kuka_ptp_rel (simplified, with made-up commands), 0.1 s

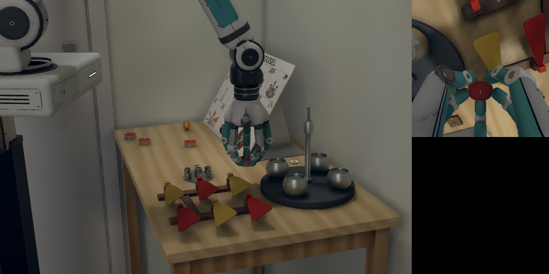R joints -17 42 109 0 29 -113, 533 149 873, -1 0 -100, -65 76 0, 34, tips 0 -24 147, 23 -7 146, 15 20 146, -15 21 146, -24 -8 146. Torso joints 758. Base. Camera 655 -1158 1357, -16 94 -31, 99 16 -3

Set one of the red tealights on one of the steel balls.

PTP_REL {A1 1.53, A2 1.55, A3 -3.78, A4 0.01, A5 2.22, A6 -1.55}
GRIP(18.7)
